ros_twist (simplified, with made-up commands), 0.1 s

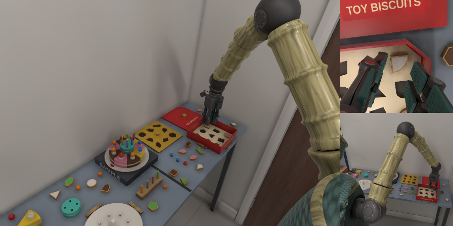R 667 -550 60, 0 0 -100, -34 -94 0, 37. Base. Camera 224 387 714, 51 -67 -53, -75 -65 10

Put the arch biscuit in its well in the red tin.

twist: {linear: {x: 0.000, y: 0.058, z: 0.045}, angular: {x: 0.00, y: -0.01, z: 0.22}}
gripper: {position: 0.037}
cmd_vel: {linear: {x: 0.000, y: 0.000}, angular: {z: 0.00}}
